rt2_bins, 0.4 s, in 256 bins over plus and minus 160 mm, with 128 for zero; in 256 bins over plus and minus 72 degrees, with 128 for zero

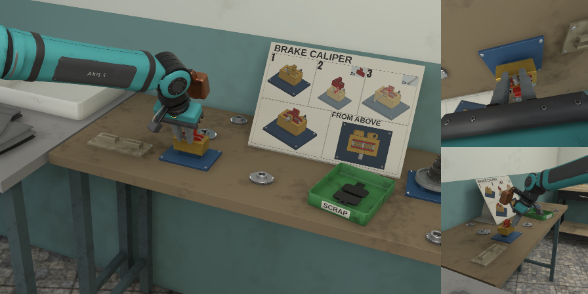R 506 -425 80, 42 -14 -90, 31 95 0, 18. Camera -723 -552 699, 89 2 -46, 5 -100 5

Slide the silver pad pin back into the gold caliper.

0 127 128 129 128 128 128 161
